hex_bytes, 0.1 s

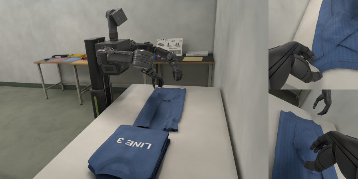R 136 478 1337, -1 100 -1, 84 1 55, 31, tips 12 17 105, 17 61 105, 3 62 105, -11 62 102, -23 63 92. L 321 497 1540, -1 100 0, -32 -1 95, 32, tips 12 -17 104, 18 -62 105, 3 -61 105, -11 -62 102, -23 -63 92. Base. Camera 583, -3 34 94, 100 8 0

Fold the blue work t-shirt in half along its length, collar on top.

8B48BA81A7FC8027529C58008008008008008008008008008008008008008008007CC7B78147FD8008B899C800800800800800800800800800800800800800800800800800800
